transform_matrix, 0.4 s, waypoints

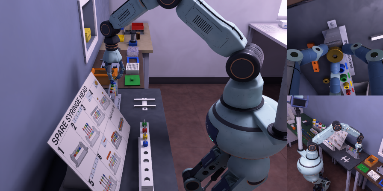R 489 -310 919, 0 1 -100, -68 73 1, 29, tips 0 -22 147, 20 11 147, -19 11 147. Base. Camera 401 823 1452, -5 -87 -49, -100 5 1
matrix: -0.731 -0.682 -0.004 0.489 -0.682 0.731 0.009 -0.310 -0.004 0.009 -1.000 0.919; gripper: 0.029; thumb: 0.000 -0.022 0.147; index: 0.020 0.011 0.147; middle: -0.019 0.011 0.147
base: 0.000 0.000 0.000

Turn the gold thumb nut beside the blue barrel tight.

matrix: -0.963 -0.271 0.001 0.489 -0.271 0.962 0.010 -0.310 -0.004 0.009 -1.000 0.919; gripper: 0.008; thumb: 0.000 -0.004 0.138; index: -0.003 -0.002 0.134; middle: 0.004 -0.002 0.133
